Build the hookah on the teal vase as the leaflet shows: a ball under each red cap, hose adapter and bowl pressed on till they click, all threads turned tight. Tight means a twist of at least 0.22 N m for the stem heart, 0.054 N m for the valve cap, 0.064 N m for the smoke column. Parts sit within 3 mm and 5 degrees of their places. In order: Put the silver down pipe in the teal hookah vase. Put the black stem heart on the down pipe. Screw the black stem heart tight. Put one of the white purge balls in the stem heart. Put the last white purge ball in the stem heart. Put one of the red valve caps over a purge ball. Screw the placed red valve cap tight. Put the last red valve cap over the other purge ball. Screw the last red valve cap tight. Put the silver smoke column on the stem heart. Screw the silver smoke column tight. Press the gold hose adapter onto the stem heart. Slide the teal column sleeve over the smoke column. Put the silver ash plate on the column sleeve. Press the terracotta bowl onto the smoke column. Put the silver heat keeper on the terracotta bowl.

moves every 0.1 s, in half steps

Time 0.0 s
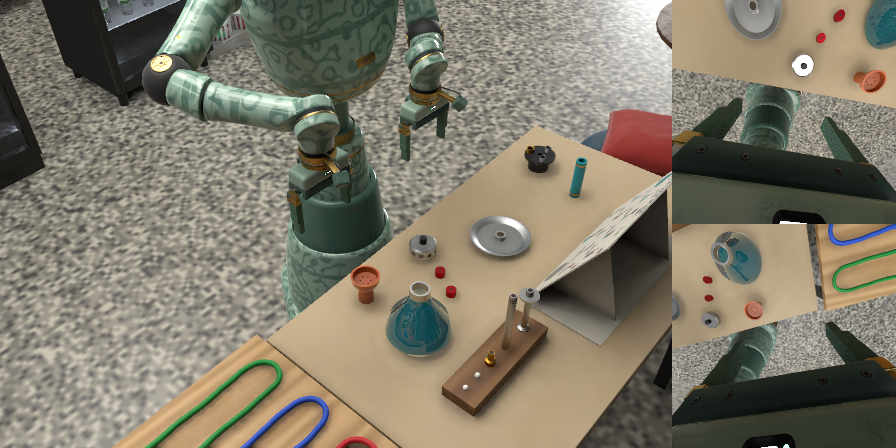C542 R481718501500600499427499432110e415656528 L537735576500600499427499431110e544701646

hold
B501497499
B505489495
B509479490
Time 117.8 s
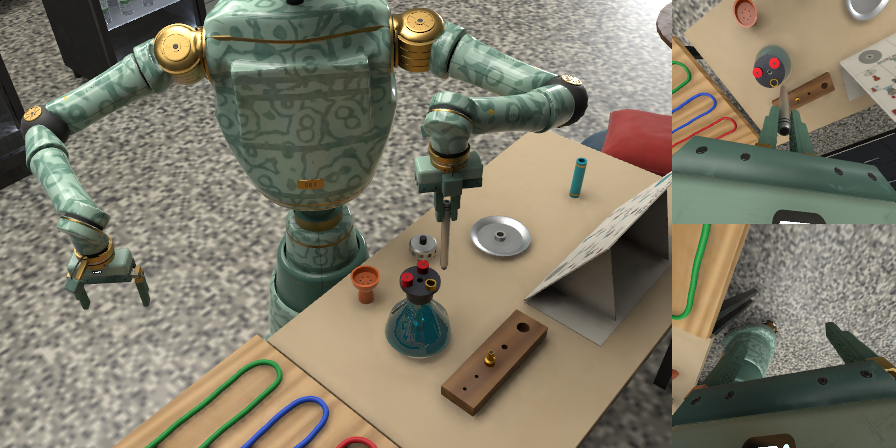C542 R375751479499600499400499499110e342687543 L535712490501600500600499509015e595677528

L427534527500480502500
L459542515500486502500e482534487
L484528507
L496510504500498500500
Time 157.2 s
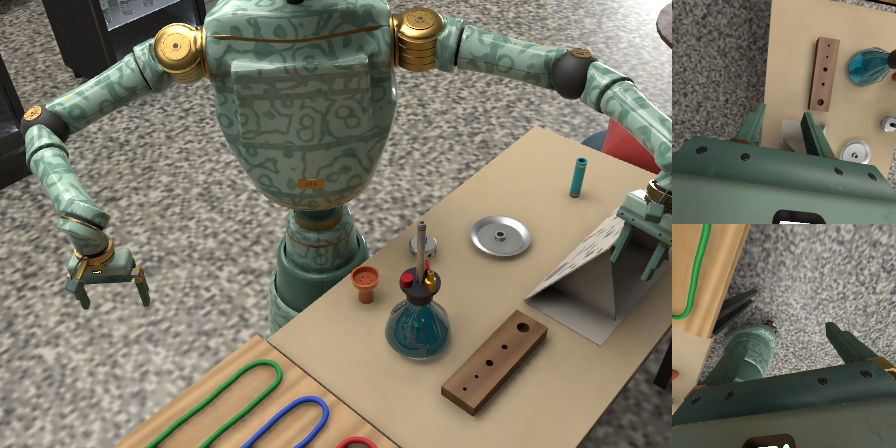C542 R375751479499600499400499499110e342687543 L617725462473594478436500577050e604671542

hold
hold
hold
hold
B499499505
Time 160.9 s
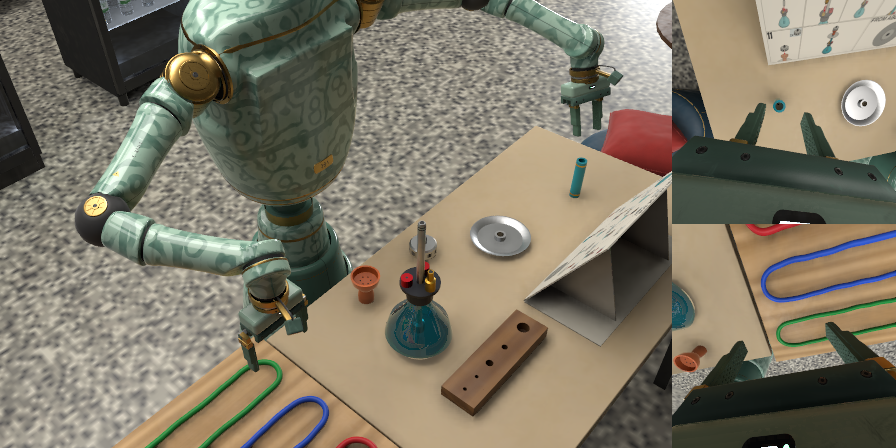C542 R459751448500600499430499429110e390687469 L642753605515594469410500457050e574678658

L500568500500462498500
L500550502500476500500
L500524502500488500500
L500508502
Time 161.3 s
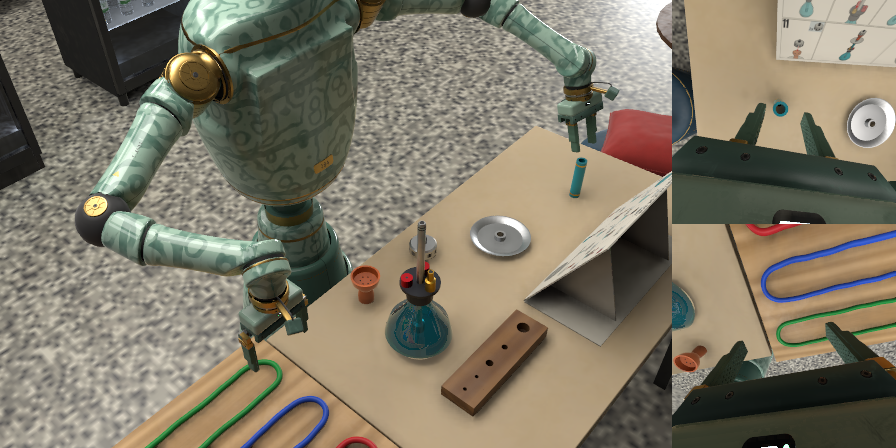C542 R459751448500600499430499429110e390687469 L642762606519594472418500443050e574682656

hold
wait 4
L498500502
hold
hold
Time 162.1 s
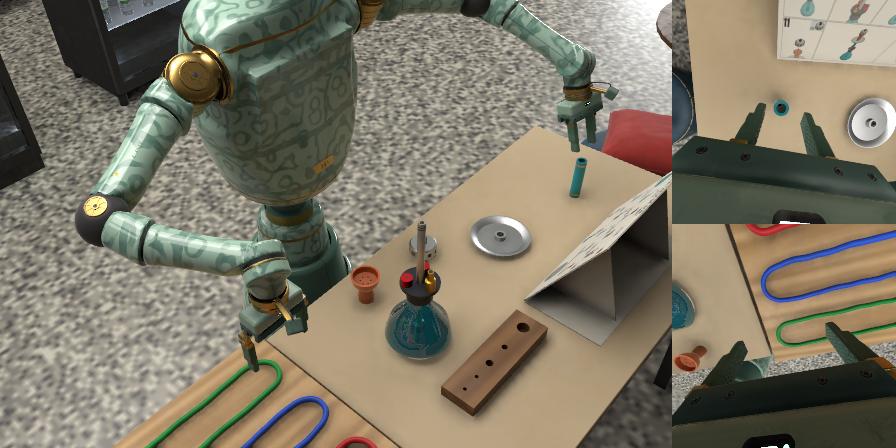C542 R459751448500600499430499429110e390687469 L642763606519594472418500443050e574682656

hold
L504518496
L510540494498500498500
L508550496
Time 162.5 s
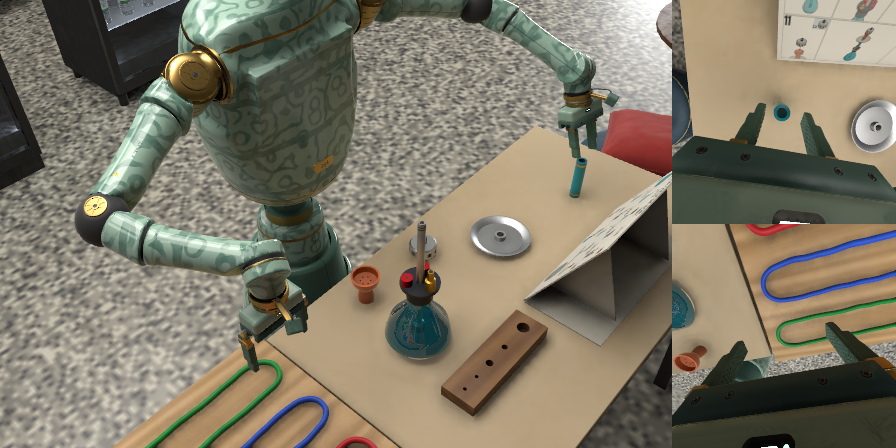C542 R459751448500600499430499429110e390687469 L643767605520594472418500443050e574685653

L504548498
L500546500e503522472
L500542500
L500524500
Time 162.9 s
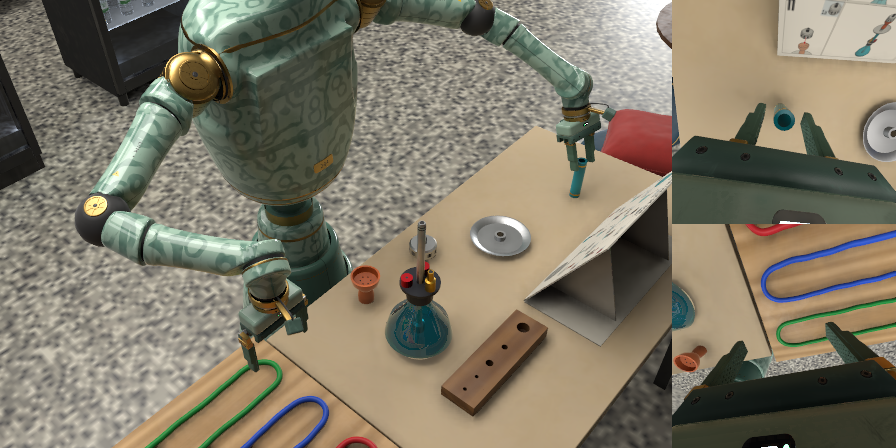C542 R459751448500600499430499429110e390687469 L643778605520594471418500443050e575690647

hold
L500500502
hold
hold
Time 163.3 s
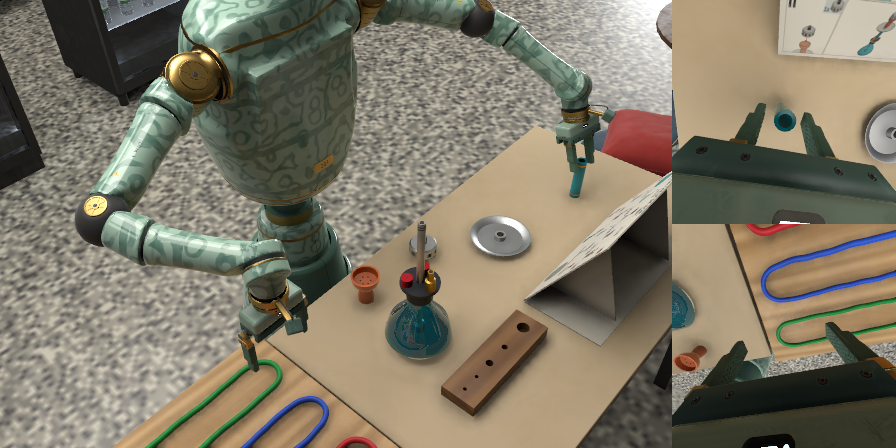C542 R459751448500600499430499429110e390687469 L643778605520594471418500443050e575691647

L500498500500500500460
L500498500500500500460
L498498500500500500461
L498500500
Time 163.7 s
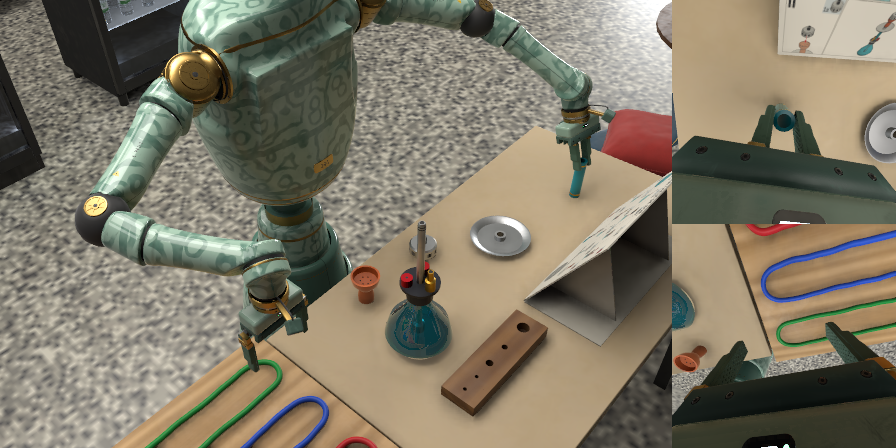C542 R459751448500600499430499429110e390687469 L643778605520594471418500443026e575691647

hold
hold
L498476500
L496448496500502500500
L483420485500506500500
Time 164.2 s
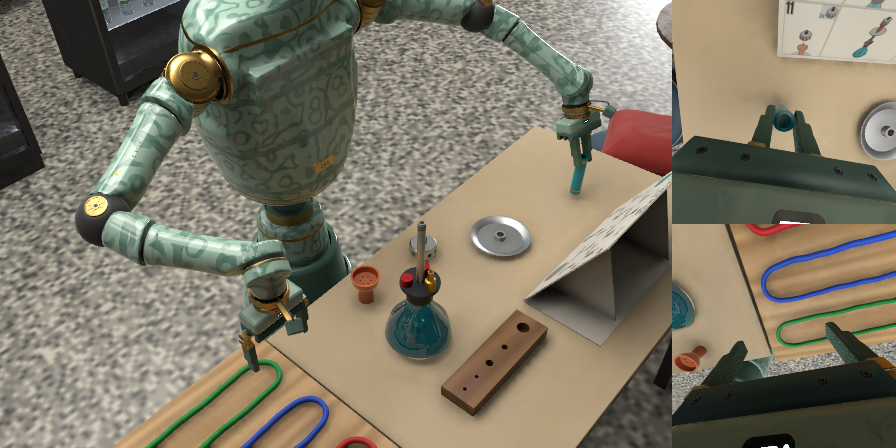C542 R459751448500600499430499429110e391687469 L643773605520594472418500443026e575688650

L471404471500510502500
L457404457500510502500
L446410446500510502500
L440416438500512502500
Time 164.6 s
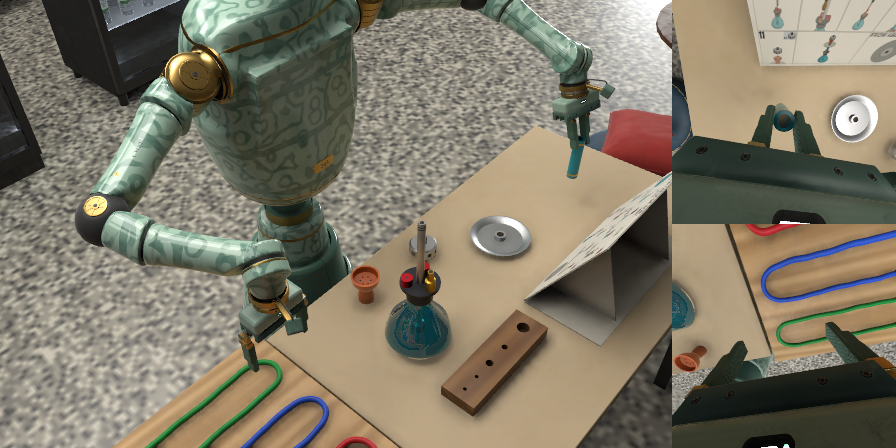C542 R459751448500600499430499429110e390687469 L635753596518594471414501449026e574678659

L436420432498514502500
L432426428498514502500
L432432428500514502500
L429436426500514502500
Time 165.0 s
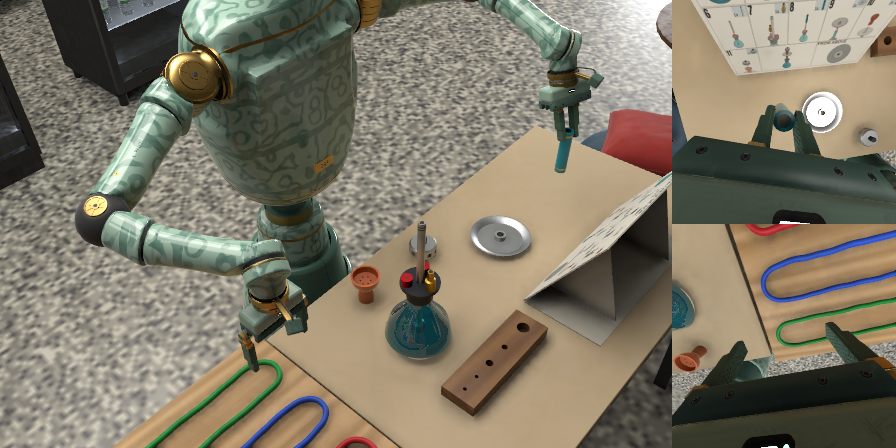C542 R459751448500600499430499429110e391687469 L621737582515594469409500458026e574674660

L427438422500514500500e513484476
L425440420500514500500
L425442422500516502500
L423444421500516502500
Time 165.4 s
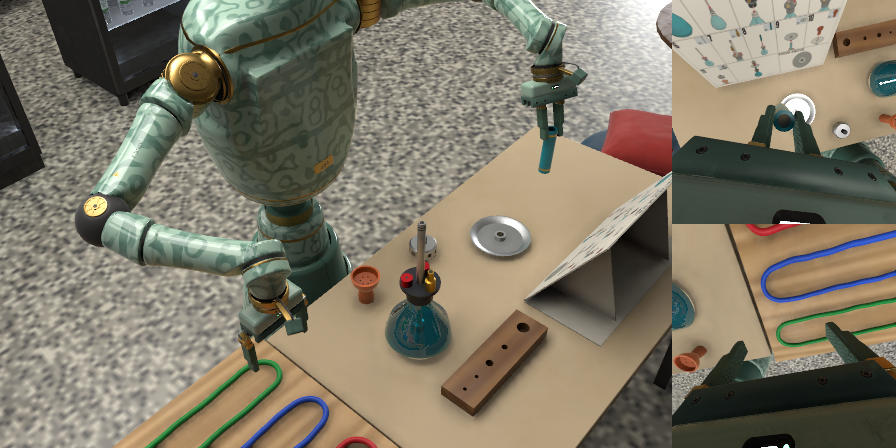C542 R459751448500600499430499429110e390687469 L605724565512594468405501468026e577671653

L423448421500514502500
L423450421500514500500
L423450421498516500500
L423450421498516500500
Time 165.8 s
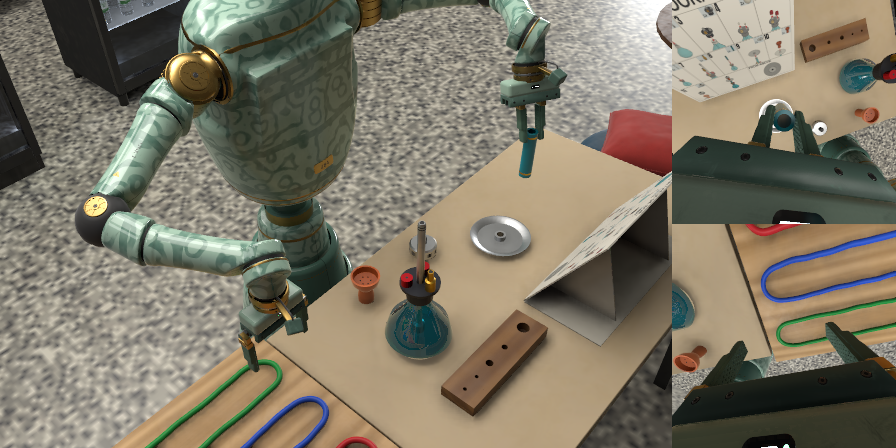C542 R459751448500600499430499429110e390687469 L591715551509594467403501476026e581668640

L423452421500514502500
L421454419500514500500e505468414
L421456419500514500500
L421456421500514500500
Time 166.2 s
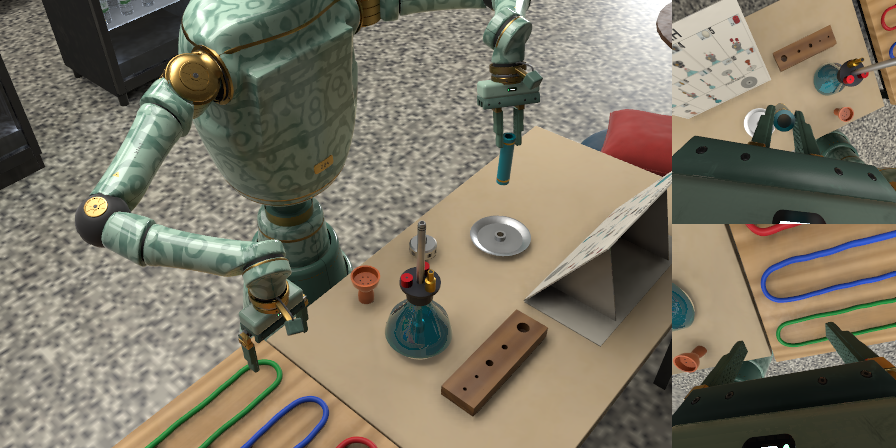C542 R459752448500600499430499429110e390687469 L574705533505594466401501487026e582662621

L421456421498514500500
L421458419498514500500
L421460419498514500500
L421462419498512500500
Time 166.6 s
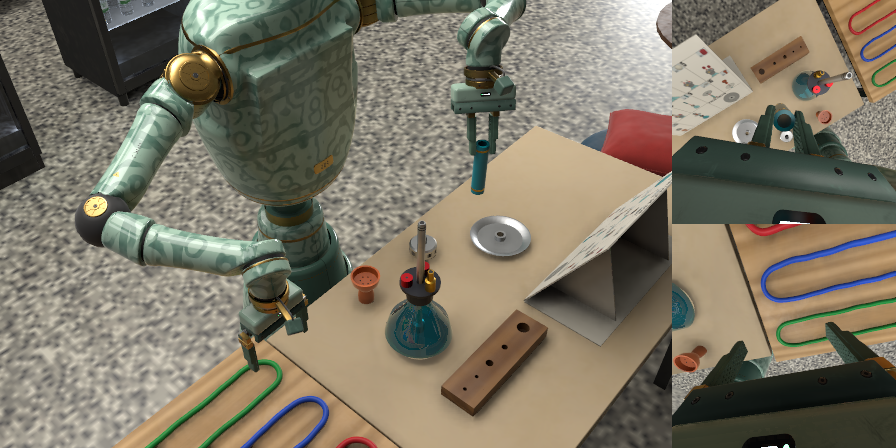C542 R459751448500600499430499429110e390687469 L555695514501594466400500499026e578656601

L421464419498512500500
L421466419498510500500
L425470422498510500500
L440482438498508500500
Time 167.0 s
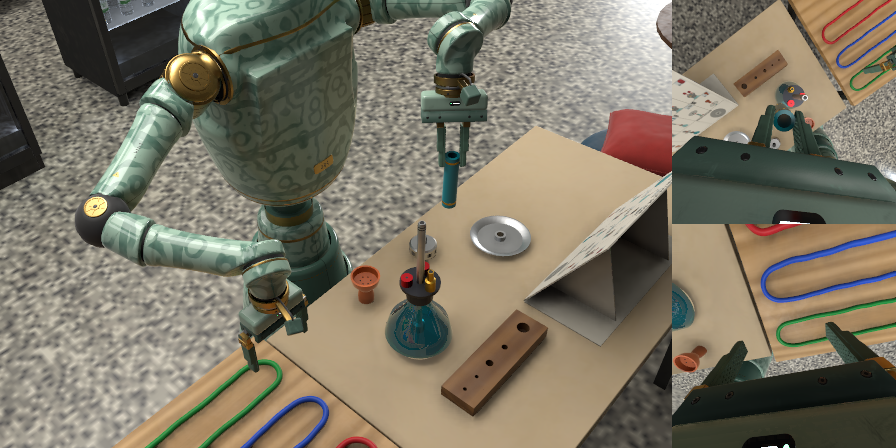C542 R459751448500600499430499429110e390687469 L540689498498594466400500506026e567650581

L458490455
L479496477498502500500
hold
hold
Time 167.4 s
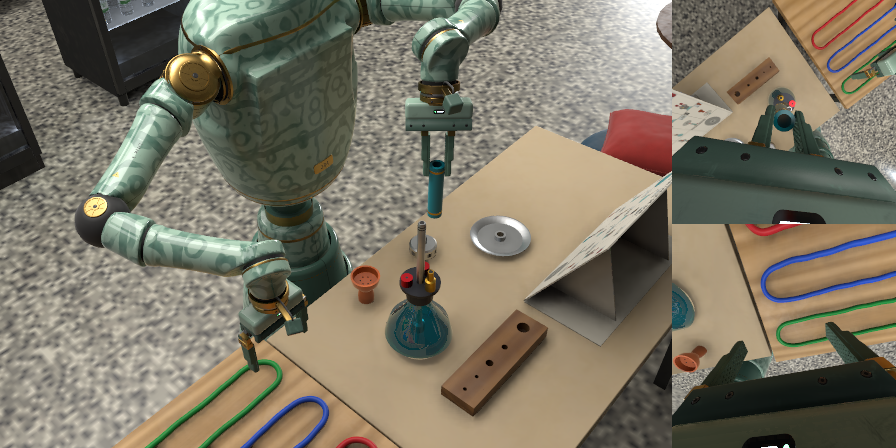C542 R459751448500600499430499429110e390687469 L533687490497594466400500509026e562650575

hold
hold
hold
L486504500
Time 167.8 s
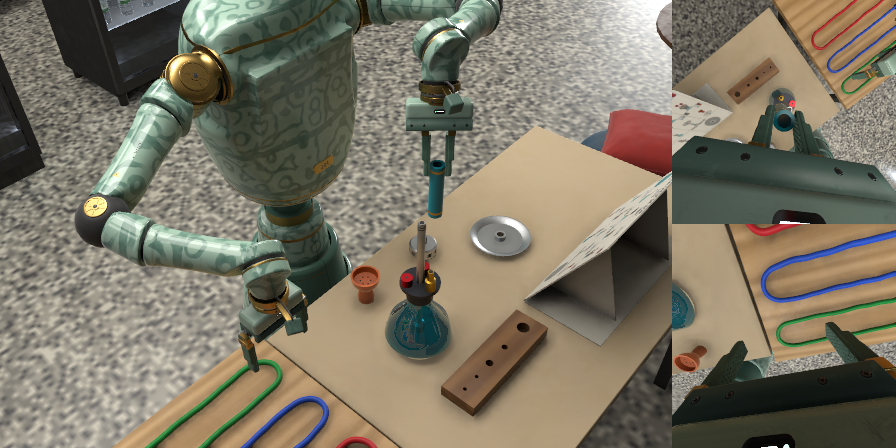C542 R459751448500600499430499429110e390687469 L533687490497594466400500509026e562650575

L472510501
L470512501
L476510501
L486512502
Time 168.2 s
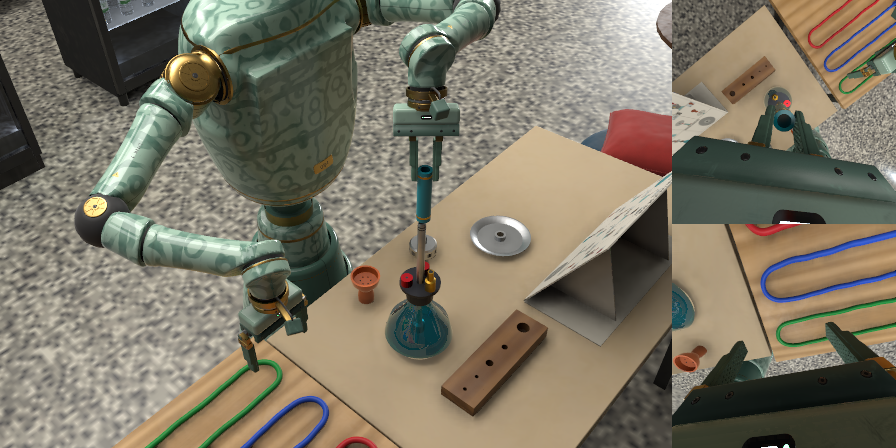C542 R459751448500600499430499429110e390687469 L527690490497594466400500509026e561650574

L496514502
L500514502
L500514502
L500514502
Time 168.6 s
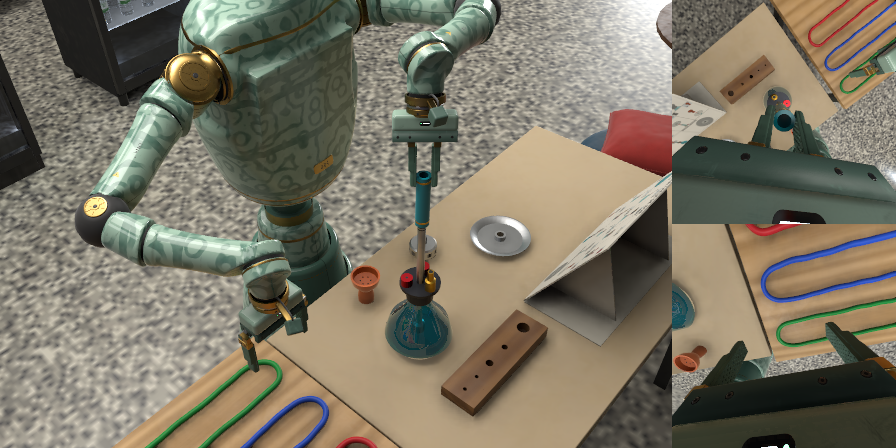C542 R459751448500600499430499429110e390687469 L527693490497594466400500509026e561652574

L500514500
L500508500
hold
hold
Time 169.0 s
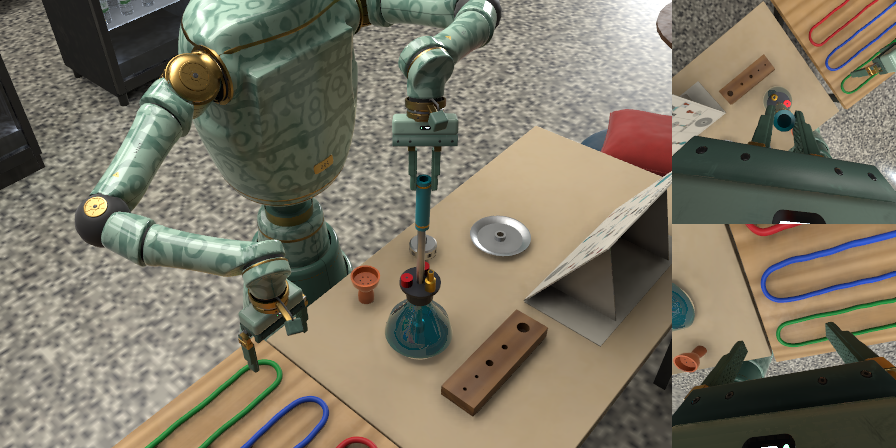C542 R459751448500600499430499429110e390687469 L527695490497594466400500509026e561653574

L498522502
L498546502
L500560502
L500562500
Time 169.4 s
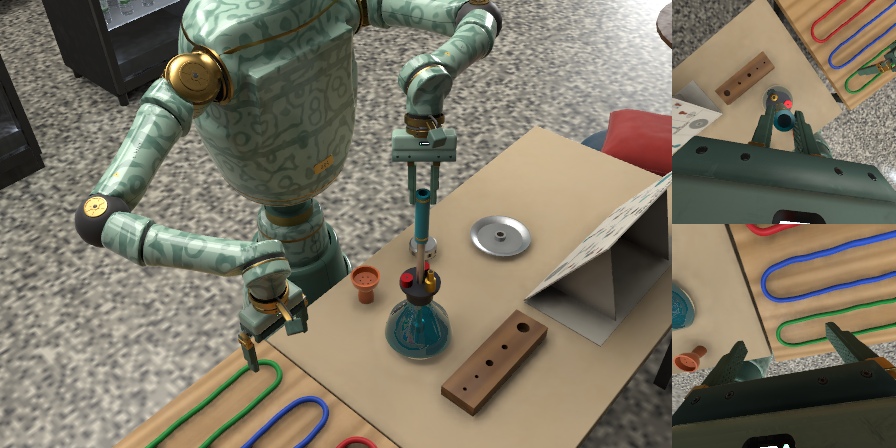C542 R459752448500600499430499429110e390687469 L527705490497594466400500509026e562658574

L500566502
L500566502
L500568502
L500568502
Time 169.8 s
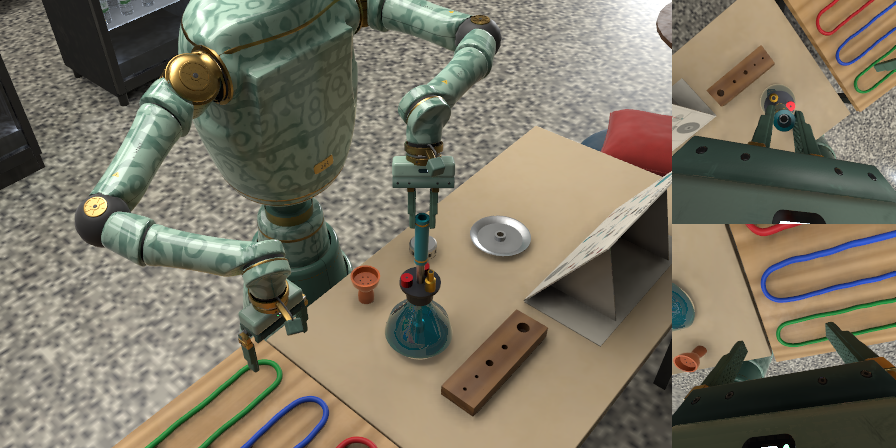C542 R459751448500600499430499429110e390687469 L527720490497594466400500509026e563667574

L498566502
L498564502
L498550502
L500532502
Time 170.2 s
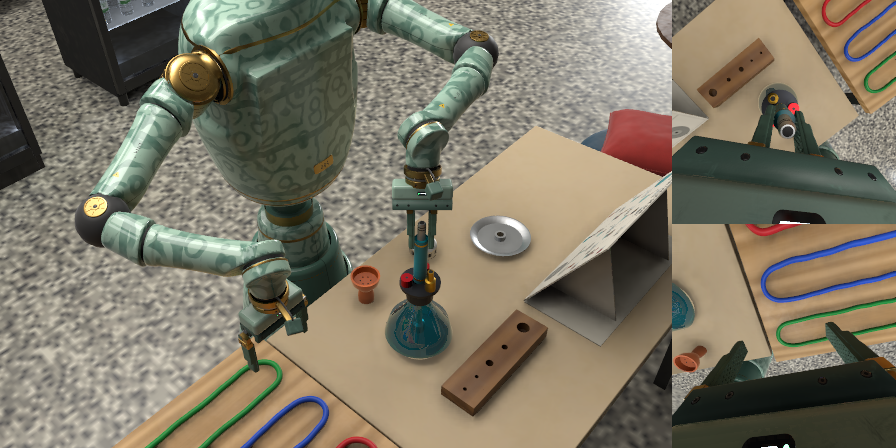C542 R459751448500600499430499429110e390687469 L527732490497594466400500509026e562676574

L500514502
hold
hold
L500504500502500500500
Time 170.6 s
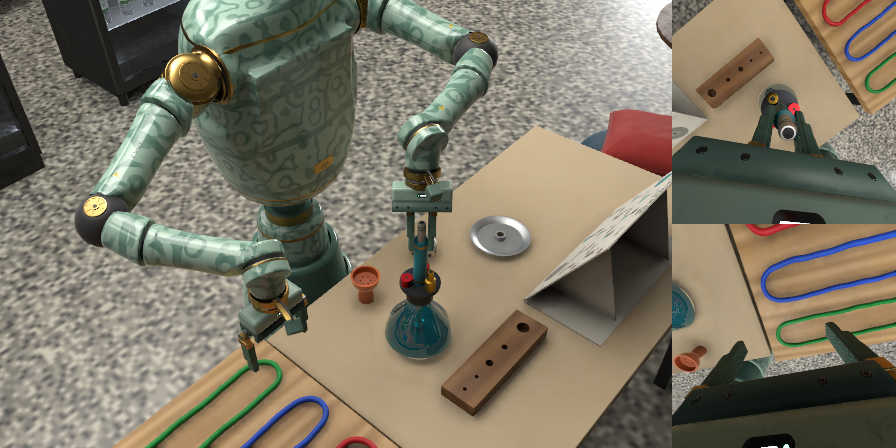C542 R459751448500600499430499429110e390687469 L527733490497594465400500509026e562677574

hold
hold
L500504502500500500516
hold
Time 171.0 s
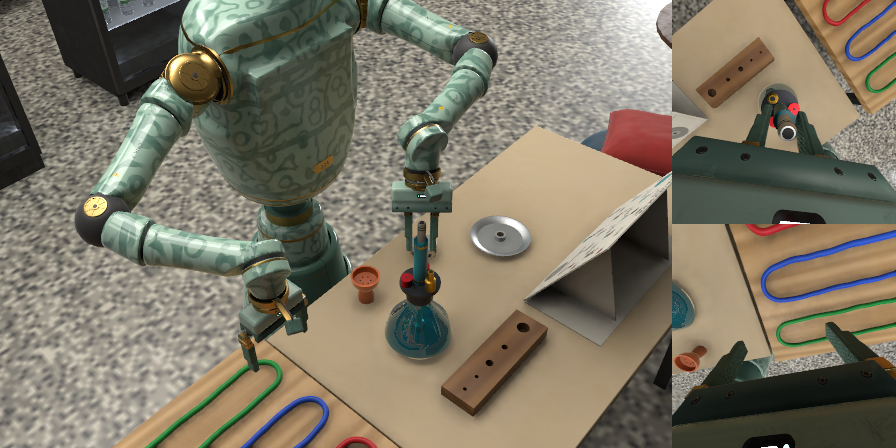C542 R459752448500600499430499429110e390687469 L527733490497594465400500509042e562677574

hold
hold
hold
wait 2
L500472500500500500509
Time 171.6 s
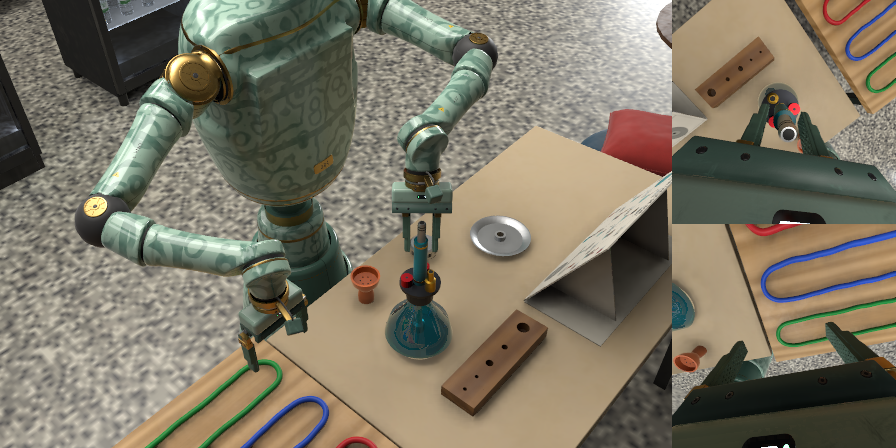C542 R459751448500600499430499429110e390687469 L527733490497594465400500509042e562677574

L500446500
L500432500
L500434502
L506440508
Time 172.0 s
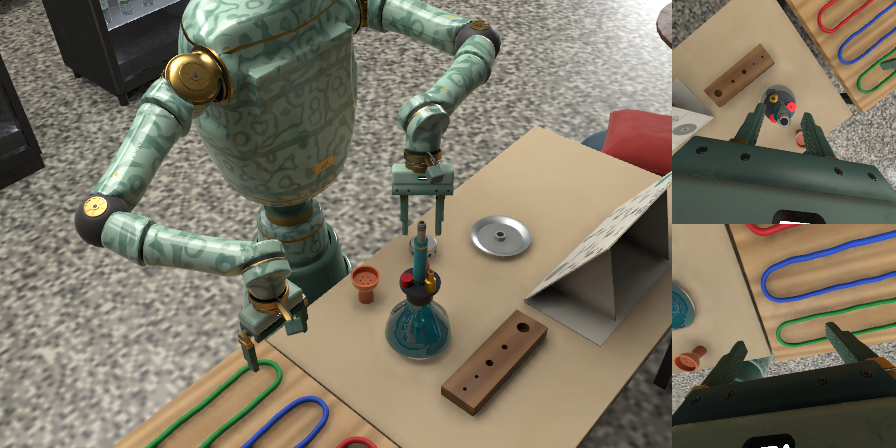C542 R459751448500600499430499429110e390687469 L527721490497594465400500509051e563669574

L517454521
L538486549
L557520576498500500500
L565540588496500502500
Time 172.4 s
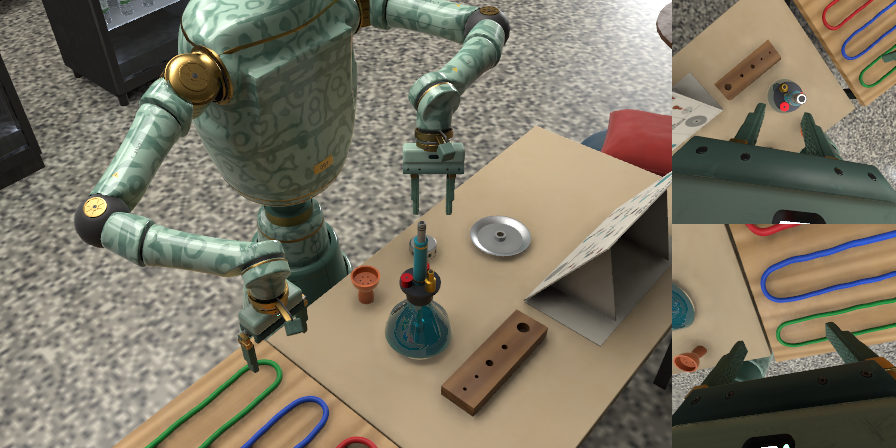C542 R459752448500600499430499429110e390687469 L534717500497593465400501509051e570667584

L567550592
L565552590498500500500
L565554588498500500500
L563556586496500500500
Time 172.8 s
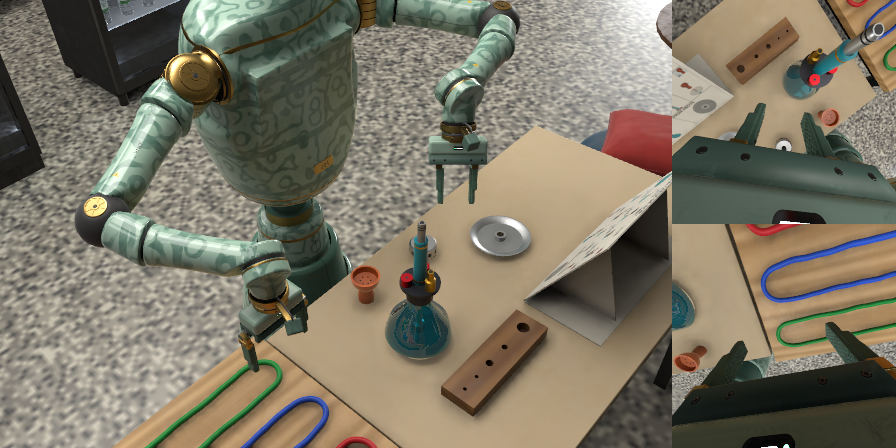C542 R459751448500600499430499429110e390687469 L549728518497592462400500509051e579675606

L565560586496500500500
L563562584496500500500
L561566582
L559568580496500502500
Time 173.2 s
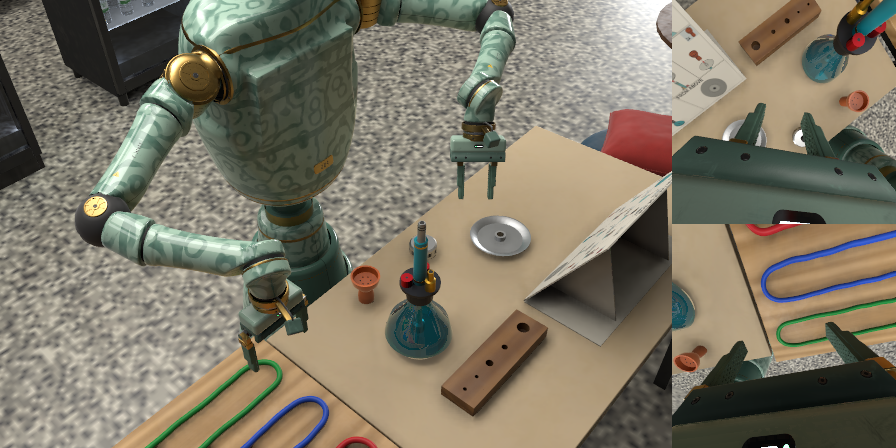C542 R459751448500600499430499429110e390687469 L562741536497591459400501509051e580682629

L559570578
L559574576496500500500
L554576572496500500500
L550582568496500500500
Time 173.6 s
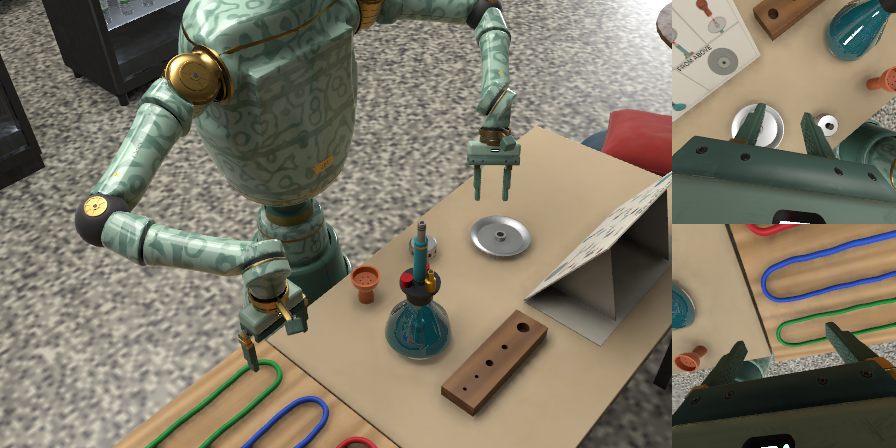C542 R459751448500600499430499429110e390687469 L575757552496590456400500509051e577686646

L548588564496500500500
L542596557
L534598545496500498500
L521588529
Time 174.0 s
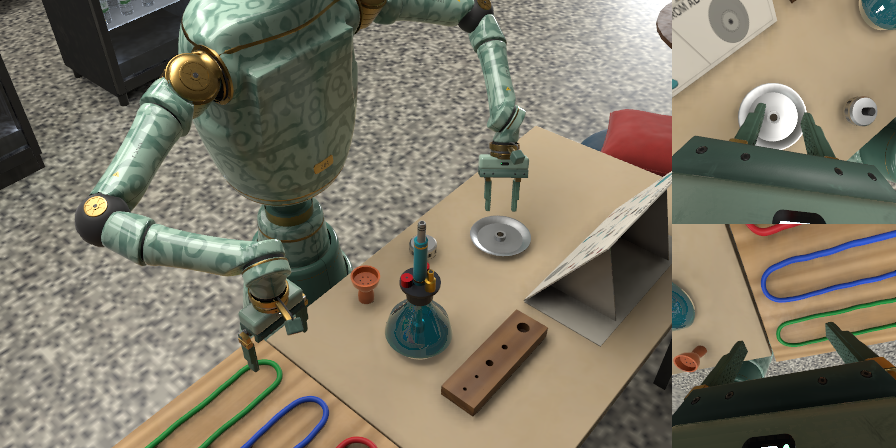C542 R459751448500600499430499429110e390687469 L584778564496589454400500509051e574691651

L511570516
L502538504
hold
hold
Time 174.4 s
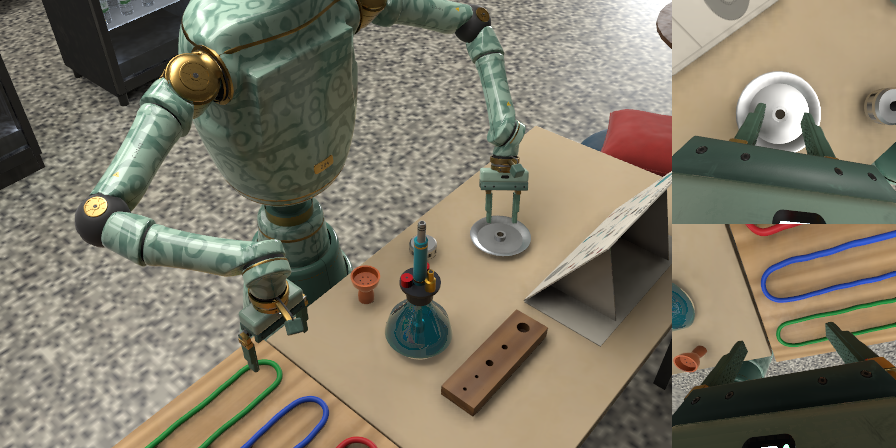C542 R459751448500600499430499429110e390687469 L585787566496588453400500509051e572696649

hold
L502514500
L502530500
L502538500500500502500
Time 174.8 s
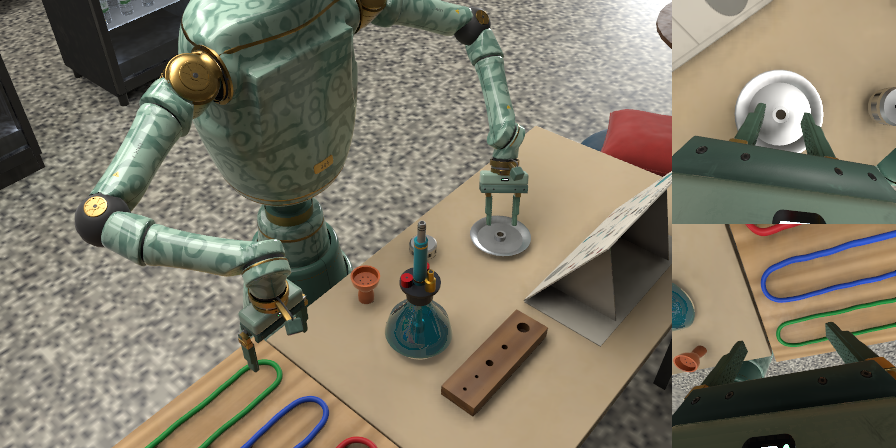C542 R459751448500600499430499429110e390687469 L586790566496588453400500509051e572697647

L502536498
L500534500
L500530500
L500520500
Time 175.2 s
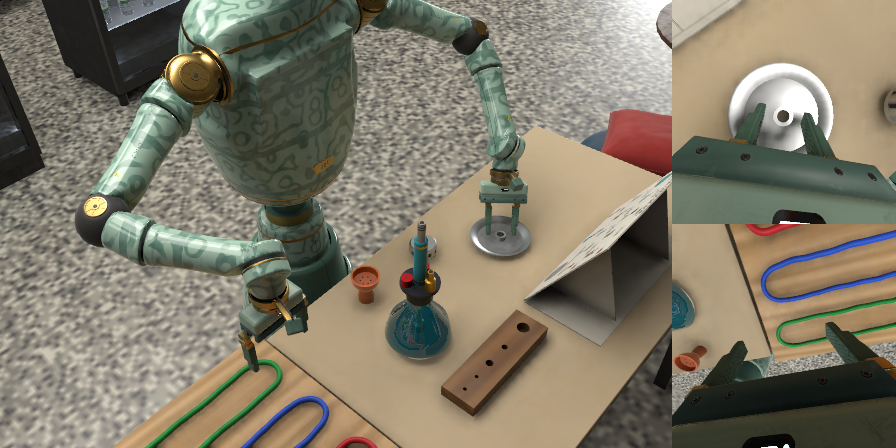C542 R459751448500600499430499429110e390687469 L586798566495588453400499509051e571702644

hold
hold
hold
L500498502500500500460
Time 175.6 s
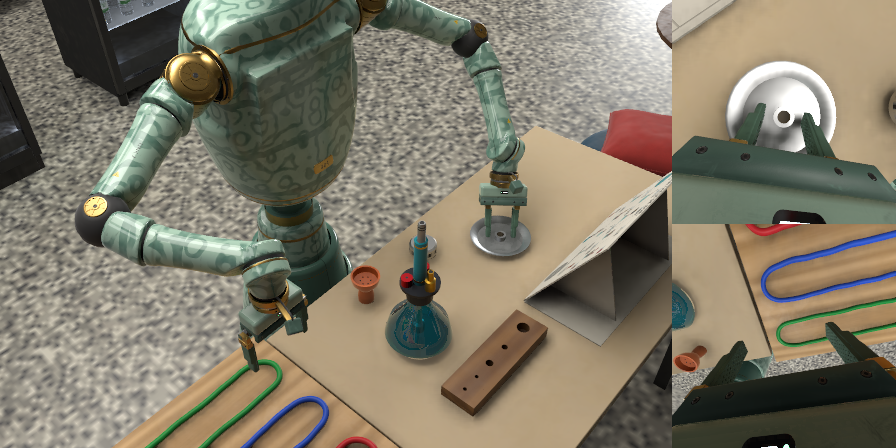C542 R459751448500600499430499429110e390687469 L586799566495588453400499509051e571703643

L500498502500500500460e502494498
L500498500500500500460e502494498
L500500500500500500490e502498498
L498500500500500500490
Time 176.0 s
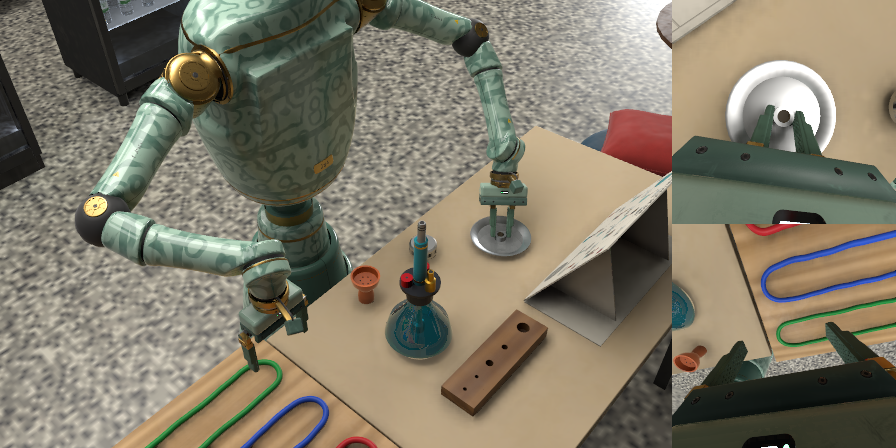C542 R459752448500600499430499429110e390687469 L586799566495588453400499509027e571702643

L498498500500500500490
hold
hold
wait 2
L500474500
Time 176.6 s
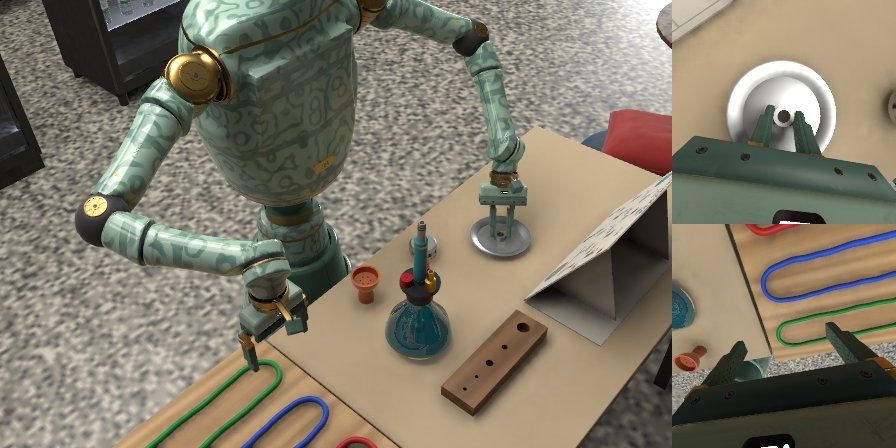C542 R459751448500600499430499429110e390687469 L586798566495588454400499509027e571702643

L498446498
L494416488
L487396474
L483386461
